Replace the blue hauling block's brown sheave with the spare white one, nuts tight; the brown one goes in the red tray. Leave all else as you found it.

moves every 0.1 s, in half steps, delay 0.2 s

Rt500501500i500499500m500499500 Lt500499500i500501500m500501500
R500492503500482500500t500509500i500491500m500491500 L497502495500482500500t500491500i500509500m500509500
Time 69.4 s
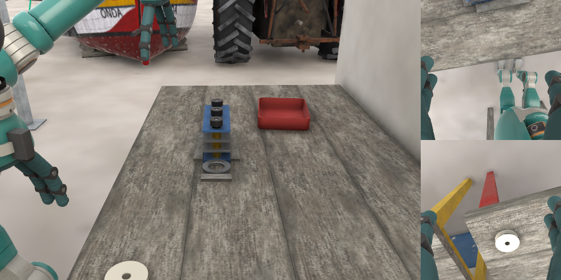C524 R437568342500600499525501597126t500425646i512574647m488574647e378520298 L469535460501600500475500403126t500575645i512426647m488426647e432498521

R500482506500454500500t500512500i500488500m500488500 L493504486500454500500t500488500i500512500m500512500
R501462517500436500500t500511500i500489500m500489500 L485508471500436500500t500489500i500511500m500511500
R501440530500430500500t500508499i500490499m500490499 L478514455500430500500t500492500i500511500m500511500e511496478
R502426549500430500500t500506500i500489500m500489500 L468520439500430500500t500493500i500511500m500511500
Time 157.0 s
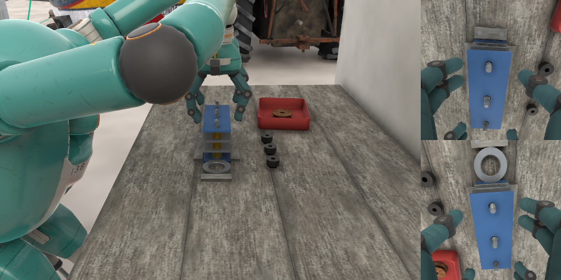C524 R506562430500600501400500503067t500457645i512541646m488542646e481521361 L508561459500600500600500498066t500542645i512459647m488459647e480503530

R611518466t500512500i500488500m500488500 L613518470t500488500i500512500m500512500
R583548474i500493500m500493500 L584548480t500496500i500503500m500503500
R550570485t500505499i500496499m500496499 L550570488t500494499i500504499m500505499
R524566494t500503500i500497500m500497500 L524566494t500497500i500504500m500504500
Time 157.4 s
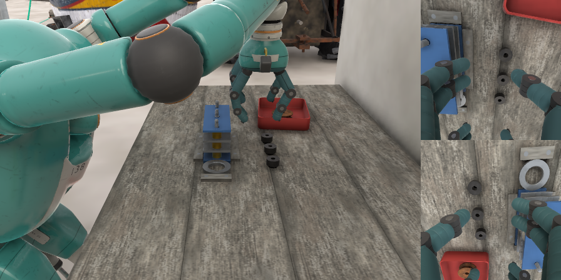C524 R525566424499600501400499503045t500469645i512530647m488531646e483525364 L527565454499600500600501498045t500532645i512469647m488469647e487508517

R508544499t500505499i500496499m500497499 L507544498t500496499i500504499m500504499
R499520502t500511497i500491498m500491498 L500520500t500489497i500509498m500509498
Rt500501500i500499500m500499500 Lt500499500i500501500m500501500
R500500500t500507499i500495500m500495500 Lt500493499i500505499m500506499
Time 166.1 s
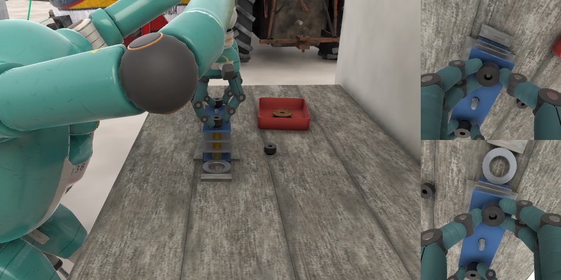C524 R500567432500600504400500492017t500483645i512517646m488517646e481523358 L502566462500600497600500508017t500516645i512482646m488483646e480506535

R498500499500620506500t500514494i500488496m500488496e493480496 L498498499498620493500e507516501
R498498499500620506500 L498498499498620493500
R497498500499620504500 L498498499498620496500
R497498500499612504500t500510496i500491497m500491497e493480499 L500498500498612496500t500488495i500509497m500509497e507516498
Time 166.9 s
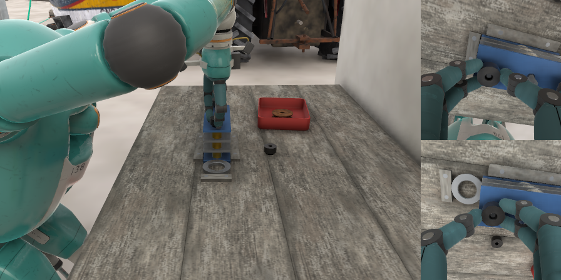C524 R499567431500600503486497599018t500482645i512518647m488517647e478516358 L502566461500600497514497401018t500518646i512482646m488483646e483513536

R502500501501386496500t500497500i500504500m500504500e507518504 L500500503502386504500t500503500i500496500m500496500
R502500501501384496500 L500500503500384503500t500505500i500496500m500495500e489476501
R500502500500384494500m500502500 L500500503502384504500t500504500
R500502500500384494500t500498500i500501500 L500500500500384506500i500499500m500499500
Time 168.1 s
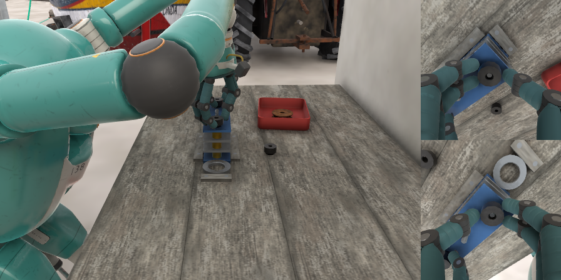C524 R500567432500600503451503413022t500480645i512519647m488519647e482528360 L502566462500600496549503587022t500520646i512480647m488480646e477500535

R502500501500540500500t500510496i500492497m500492497e497488500 L502500501501540498500t500490496i500506498m500505498
R503500500500592503500t500515494i500487495m500487495 L501500498498592496500t500485493i500511496m500510496
R501500498500616506500t500509497i500492497m500491497 L501500498498616496500t500485494i500513495m500510496
R501498498500620506500e494480495 L501500498498620496500i500514495m500511497e510520503
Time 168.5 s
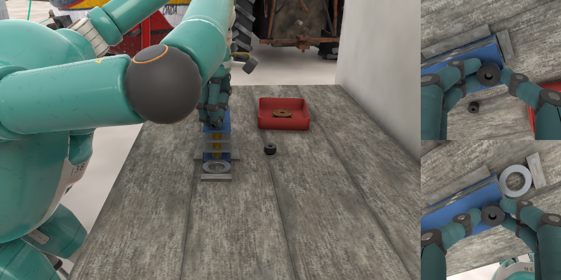C524 R500567432500600503443503418018t500483644i512517646m488518646e482527359 L502566462500600497557503582019t500518645i512481647m488482646e478502535

R501498498499620504500 L501500498500620494500
R501498498499620504500 L501498498500620494500m500510497
R501498498499620504500e493478496 L500498500498620496500
R500498500499620504500 L500500500498620496500
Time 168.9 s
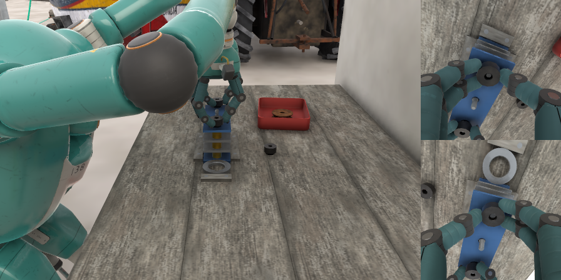C524 R500567431500600503400500492018t500483645i512517646m488518646e481523359 L502566462500600497600500508018t500517645i512481646m488483646e480507535

R498498499500620503500t500508497m500491497 L500500500498620493500e507516501
R498500499502620504500t500510496i500491497m500490497 L500498500498620493500
R497500500500620506500t500508497i500492497m500491497e491478498 L500498500500620494500
R499498502500612506500t500506498i500494498m500494498 L500500500498612496500t500489496i500509497m500507498
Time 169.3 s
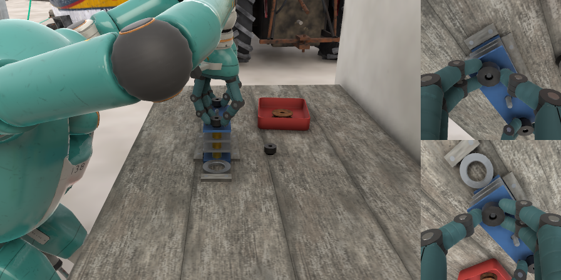C524 R500567431501600503430498572018t500483644i512517646m488518646e479519358 L502566462500600497569498428018t500517645i512482646m488483646e482511536

R500498500500568503500t500502499i500498499m500498499 L500498500498568496500t500496498i500503499m500502499
R500500500500520500500t500499500i500501500m500501500 L500498500498520499500t500501500i500499500m500499500
Rt500498500i500502500m500503500 Lt500502500i500498500m500497500
Rt500497500i500504500m500504500 L503500500t500503500i500497500m500497500
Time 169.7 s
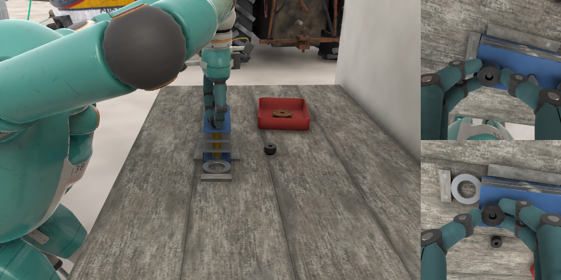C524 R499567431500600503486497599020t500482645i512518646m488518646e478516358 L502566462500600496514497401020t500519645i512481646m488483646e484514536

Rt500497500i500504500m500504500 Lt500503500i500496500m500496500
Li500497500
R500500500t500498500i500502500 Li500499500
Rt500498500 Lt500502500
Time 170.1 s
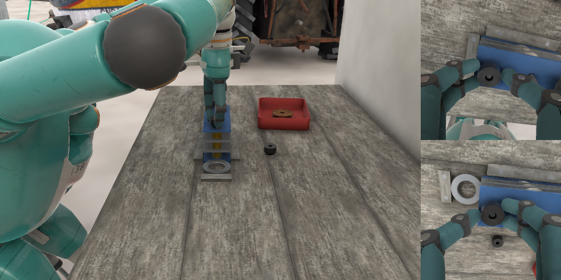C524 R500567431501600503485497599027t500478645i512522647m488523646e478516358 L502566461500600496514496401027t500522645i512477646m488478646e484514536

R500500500500474500500t500498501i500501500 L498500499502474501500m500499500
R502500501501428498500 L497500500500428503500i500499500e493482499
R502500501500396497500 L499500502502396504500t500501500
R500500500500384494500e506516502 L500500503502384504500
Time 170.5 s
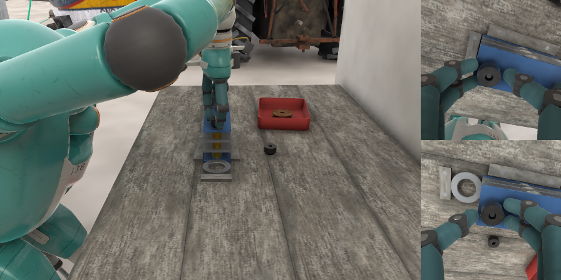C524 R500567431500600504462497592030t500476645i512523647m488523647e479518358 L502566461500600496538497407029t500524645i512477646m488478646e483512536

R500500500500384494500 L502500501502382504500
R500500500501384496500 L500500500500384506500e490476497
R502500501501382496500 L500500500500384506500
R502502501500382494500e506514505 L500500500502382504500
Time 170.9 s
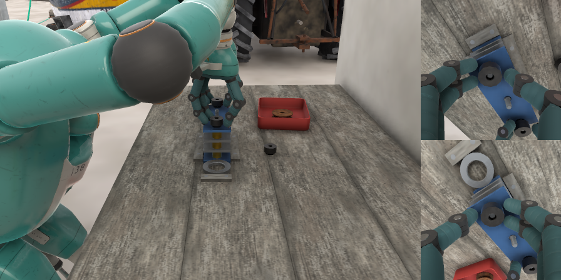C524 R500567431500600504402499521030t500476646i512523647m488523647e480522358 L502566462500600496598500478031t500524646i512476646m488477646e481508535

R500500503500384494500 L500500503502382504500m500499500
R499498502500382497500 L499500502502382504500
R499500502500382497500t500506500i500495500m500495500e504516501 L499500502500384506500t500495500i500504500m500504500
R500502500500384494500 L500500500502384504500e485474495
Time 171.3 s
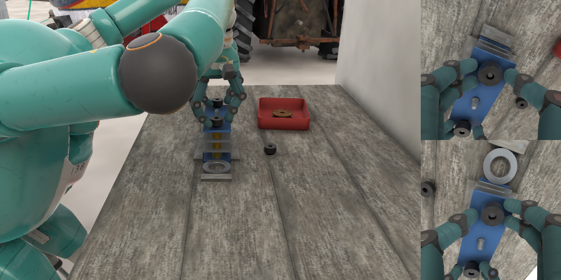C524 R500567432500600503415502448030t500476646i512523647m488523647e482526359 L502566462500600497585502552031t500524646i512476646m488477646e479503535

R499500502501408496500t500506500i500495500m500495500 L499500502502406504500t500495500i500504500
R499500502501450498500t500501500i500499500m500499500 L499498502500450503500t500496500i500504500m500504500
R502500501500508500500t500507497i500496498m500496498 L502500501500508500500t500499500i500504501m500504501
R503500500499568502500t500513495i500492497m500491497 L503500500498570496500t500495498i500502499m500502499
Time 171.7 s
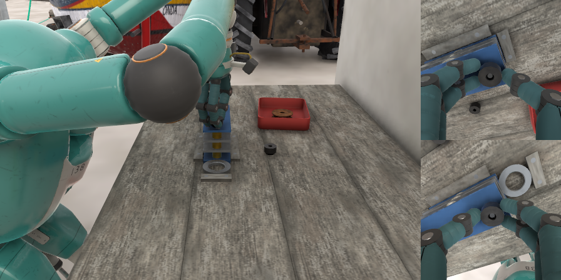C524 R500567432500600504462503408022t500480646i512519647m488519647e482528360 L502566462500600496538503592022t500520646i512481646m488481646e477500534

R501500498499606504500t500516493i500489496m500488496e496482499 L501500498498608496500t500489496i500506498m500506498
R501500498500620506500t500514494m500487496 L501500498498618496500t500484493i500511495m500509496
R501498498499620504500t500515494i500490497m500486495e492478493 L500500497500620494500m500509496
R500498497499620504500 L500500497500620494500t500485494i500512496m500511496e507518504
